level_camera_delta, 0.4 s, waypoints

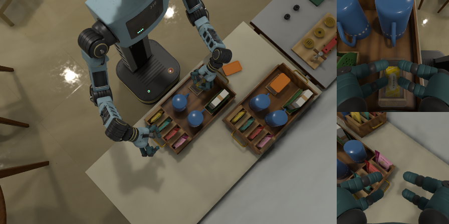R -56 1019 16, 67 71 -22, -13 -18 -97, 33, tips 19 -25 110, 19 24 109, -19 24 109, -19 -24 109. L 140 1171 318, -42 81 -41, -70 0 72, 13, tips 19 15 109, 19 -15 109, -19 -16 110, -19 16 110. Base. Camera 2021, -1 99 15, 100 1 0

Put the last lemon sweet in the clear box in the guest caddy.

R500500500500500500500t500501500i500500500m500500500r500500500 L500500500500500500520t500510501i500490501m500498494r500503495
